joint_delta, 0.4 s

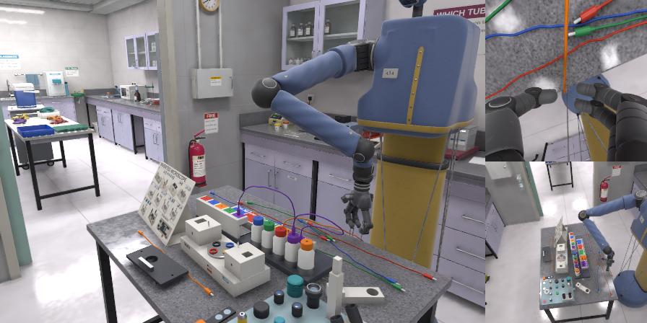R joints 77 17 -125 119 -60 -30 -44, 430 -19 47, 0 1 -100, -60 -80 0, 28, tips 0 -26 158, 15 25 160, -15 24 160. Torso joints 917. Base. Camera 1671 472 690, -71 -65 -27, -67 74 -1

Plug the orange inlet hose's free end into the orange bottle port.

R498513512493492509569501t500500500i500500500m500501500 B500500500
